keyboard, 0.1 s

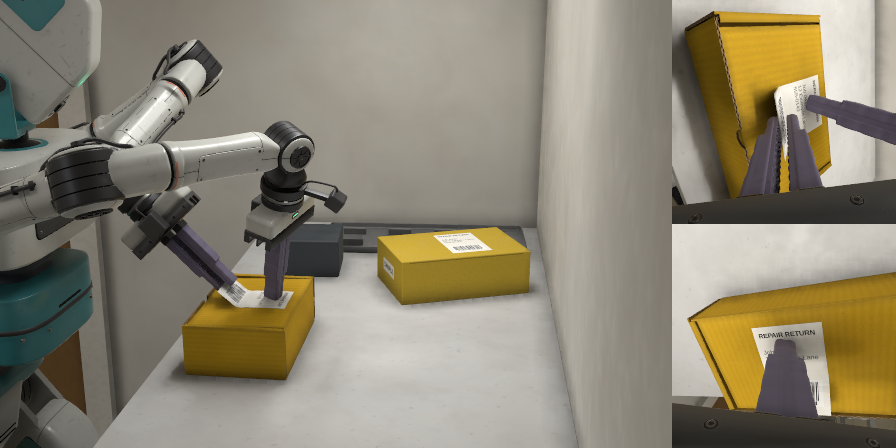R -106 515 1402, -13 95 28, -48 19 -86, 0. L -184 503 1412, 70 71 -11, 70 -71 -11, 8. Base. Camera 1411, 0 28 96, 100 1 0

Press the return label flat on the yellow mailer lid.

L> z5
